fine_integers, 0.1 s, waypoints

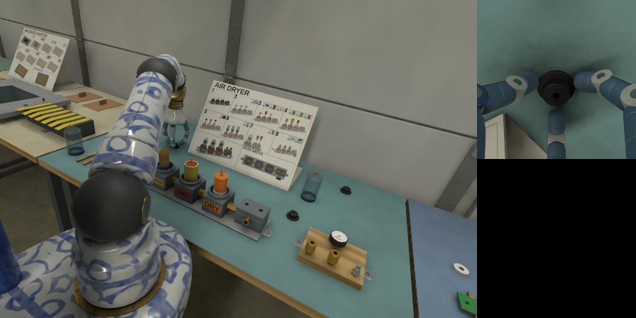R 596 330 20, 0 0 -100, 86 50 0, 39, tips 0 -28 146, 24 14 146, -24 14 147. Base. Camera -152 -301 510, 80 36 -48, 47 -87 13
59592,32984,2026,-15632,-27225,6,3932,0,-2773,14619,2379,1355,14618,-2411,1396,14666,0,0,0

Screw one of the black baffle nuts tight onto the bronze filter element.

59624,32986,1609,-15735,-27161,-19,3951,0,-2796,14626,2469,1446,14591,-2382,1420,14622,2,-20,0
